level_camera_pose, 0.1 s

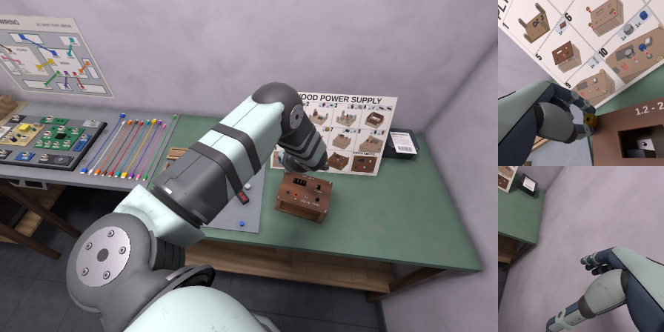R 520 215 -184, 0 100 0, 69 0 73, 81, tips 13 -10 103, 18 89 104, 3 90 105, -11 90 102. L 134 670 511, -2 100 3, 17 3 -98, 1, tips 5 -29 105, 23 -48 106, 6 -38 59, -9 -35 52. Base. Head 43 52. Camera 764, 0 79 62, 100 0 0
R630554204500600500569500573081t500500500i500500500m500500500r500500500 L534667378498600503517503402001t500500500i500500500m500500500r500500500 B500500500 E500500

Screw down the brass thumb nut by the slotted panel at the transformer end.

L534668378498600503517503402004t496503500i503498499r500500499
